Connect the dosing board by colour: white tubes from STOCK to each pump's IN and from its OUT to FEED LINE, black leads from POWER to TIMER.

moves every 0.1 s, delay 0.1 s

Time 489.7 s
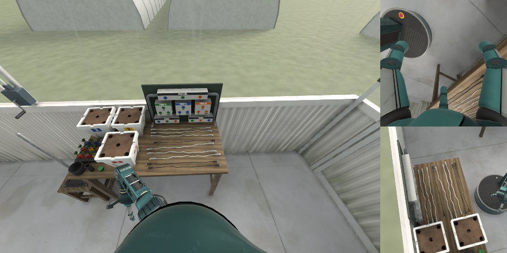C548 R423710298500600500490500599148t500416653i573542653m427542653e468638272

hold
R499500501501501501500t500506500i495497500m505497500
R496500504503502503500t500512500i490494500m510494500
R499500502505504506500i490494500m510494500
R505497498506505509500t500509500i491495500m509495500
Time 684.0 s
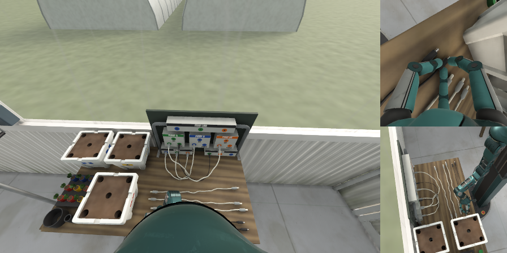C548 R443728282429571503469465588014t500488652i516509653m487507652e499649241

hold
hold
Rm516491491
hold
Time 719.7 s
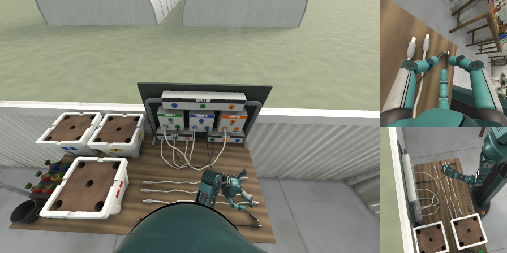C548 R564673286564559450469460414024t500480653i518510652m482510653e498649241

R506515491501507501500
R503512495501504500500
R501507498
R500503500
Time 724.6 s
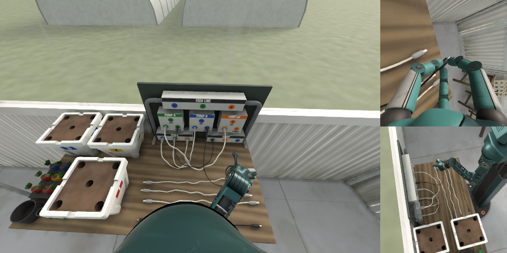C548 R574664316574565520557456431013t500489654i516509653m486508653e503649248

R501497520499481499500
R501498520498481500500
R501498521499482499500
R501498521499482499500
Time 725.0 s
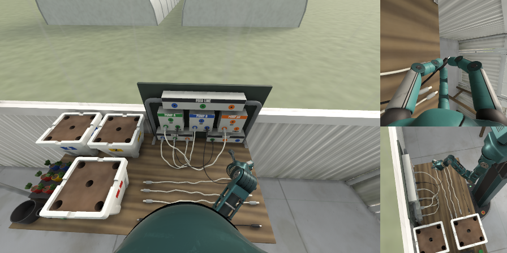C548 R574663325566564539574453451013t500489654i516509653m486508653e508648253

R500499520499482499500
R500499520499482499500
R501500521499482499500
R501500521499482499500
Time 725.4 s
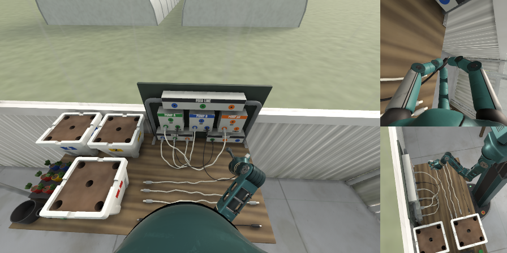C548 R574662335555564555583451474013t500489654i516509653m486508653e514647258

R501500521499482498500
R501501522499482498500
R500502523499482499500
R500503523499482499500
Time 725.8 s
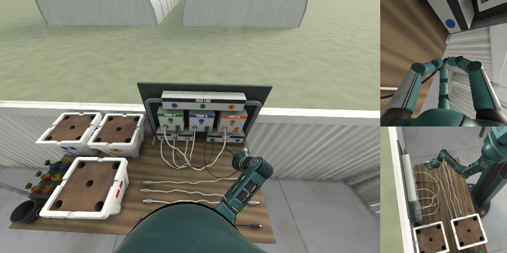C548 R574662345539563567586449498013t500489654i516509653m486508653e522643265

R501504525499482498500
R501506527498482498500
R501508526498485499500
R501509524498489500500
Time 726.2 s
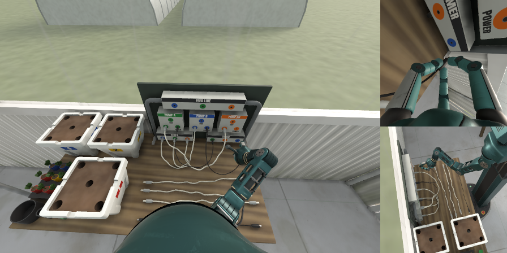C548 R573664354523564574583447520013t500489654i516509653m486508653e530637274

R501508517498493500500
R500506510498496500500
R500503504
hold
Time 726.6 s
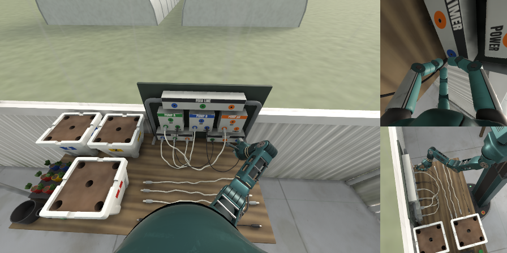C548 R573668364511566574578448534013t500489654i516509653m486508653e535632280

R500500500
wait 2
R501500502500500501500
R501500503501499501500
R501499504
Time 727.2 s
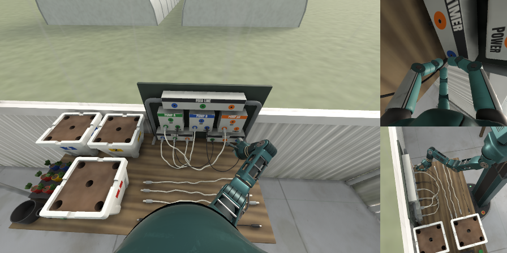C548 R573668365511566574579449534013t500489654i516509653m486508653e536631281

R500500504
R500500504
R500499503
R500499503
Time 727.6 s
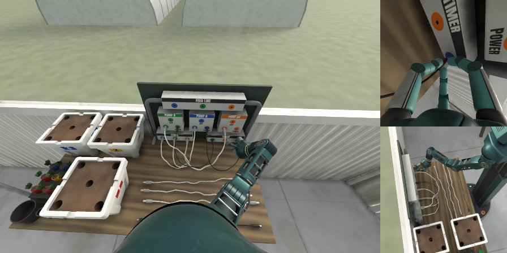C548 R574668366510566575578448535013t500489654i516509653m486508653e536630282

R500500502
hold
R500500501
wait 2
R500500503
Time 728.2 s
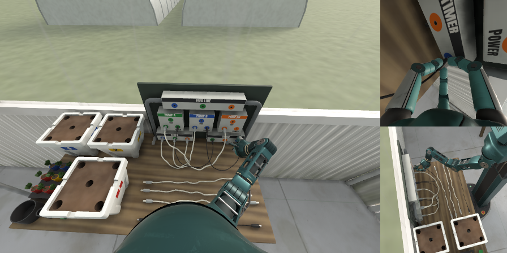C548 R574668367510566575578448535013t500489654i516509653m486508653e537629283

R500499505
R500499506
R500499506
hold
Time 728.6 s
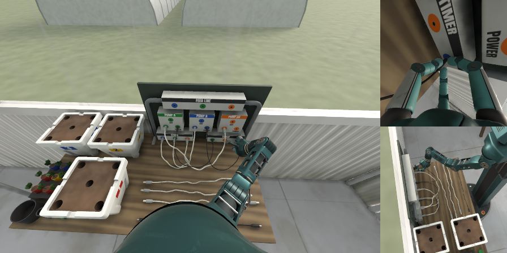C548 R574668369510566574578449535013t500489654i516509653m486508653e537629284

R500500505
hold
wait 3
R500500502t500506497m510494495
R500501500502500500500t500501499m502499499
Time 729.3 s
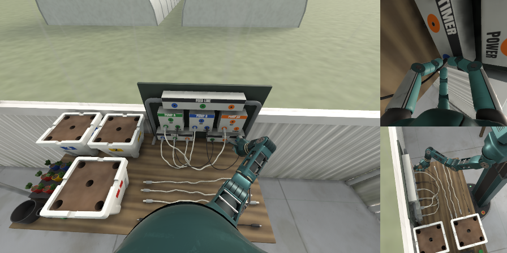C548 R574668369510566574579449535013t500489654i516509653m487508653e537628285

R501504499507500500500t500499500m499500500
R501505498513499500500t500499500i502501500m499501500
R501505498516499500500t500498500i503502500m499501500
R501506498517499500500t500498500i503502500m498501500
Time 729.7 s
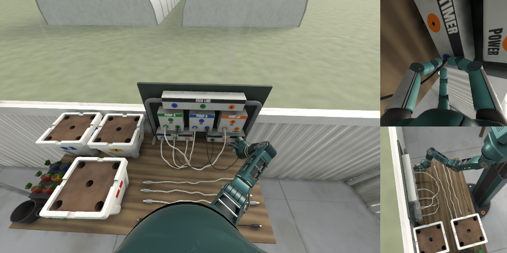C548 R574669368510558581578445530016t500487655i516509653m485509653e536631280

R501507498516499500500t500492499i506503500m495503499
R501506498516499499500t500490498i503502500m495503499
R501506498516499499500t500494498i501500500m498501499
R501505498515499500500t500499499i498499500m501499500
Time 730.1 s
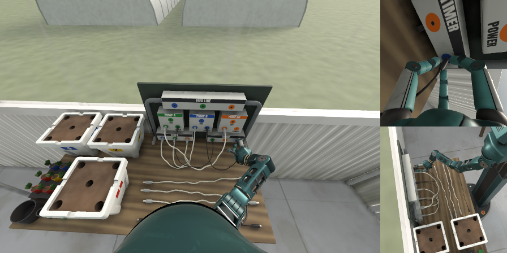C548 R574671368509536593578439517027t500480654i521512653m481511652e534636274

R501503498510500500500t500502500i496498500
Rt500502500
hold
hold
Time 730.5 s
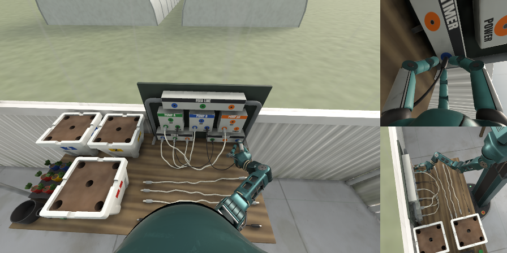C548 R575672367508522597577437508025t500480653i518511653m482510652e533637271

Rt500503500i497498500m502499500
Rt500505500i495497500m504498500
Rt500505500m504498500
Rt500505500i495497500m504497500
Rt500505500i495497500m504497500
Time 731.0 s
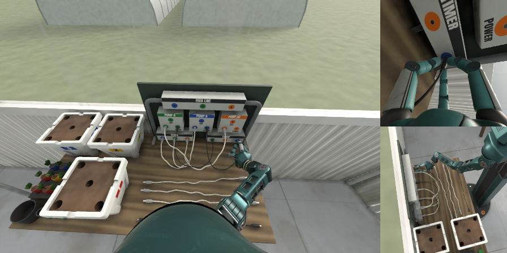C548 R575672367508522597577437508016t500484653i514508653m485509653e533637271

Rt500505500i495497500m504497500
Rt500501500i500500499m505497500
Rt500516491i479488486m520489487
Rt500530479i463479467m535480468
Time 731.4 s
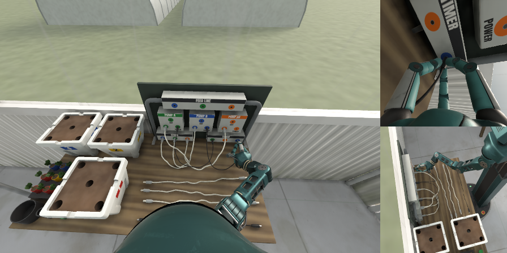C548 R575672367508522597577437508011t500487654i512507654m488507654e533637271

Rt500531478i462478465m535480466
R500500500t500529479i464479467m534480468
R500499502t500532476i461477461m537479462
R500498504t500535472i458476454m540477456
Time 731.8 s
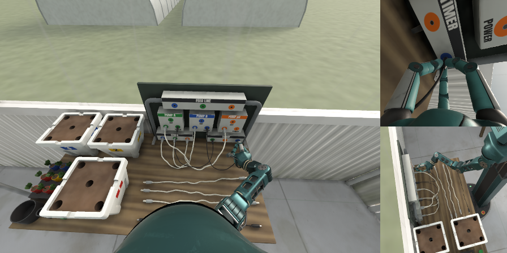C548 R575671368508522597577437508006t500490652i510506652m490506652e533637271

R501498506t500531476i461477461m537479462
R501498509t500534473i458476455m540477456
R500498510t500537469i456474449m543476450
R500498511
